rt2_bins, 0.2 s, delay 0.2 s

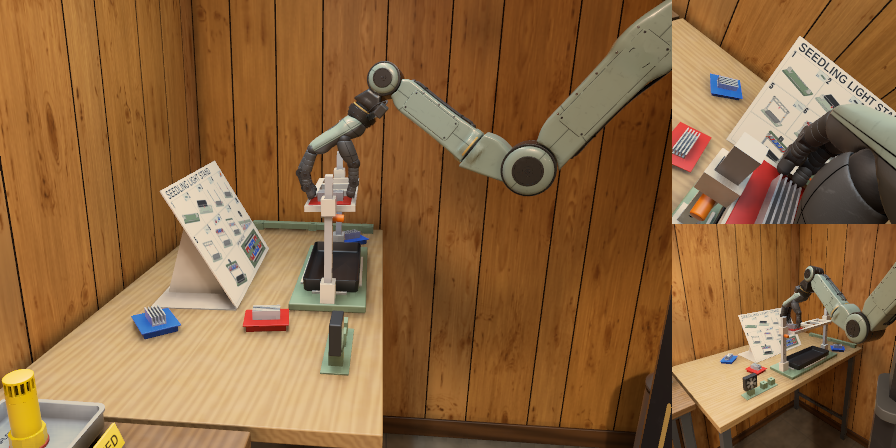R 418 541 256, -2 -4 -100, 31 95 -4, 67, tips 20 13 149, 27 99 150, 5 99 150, -16 100 146. Base. Camera -667 800 489, 93 -23 -27, -24 -97 1

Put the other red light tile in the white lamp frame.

0 127 133 156 128 128 128 92 128 126 128 128 130 128 128 131 128 128 131 128 128 128 128
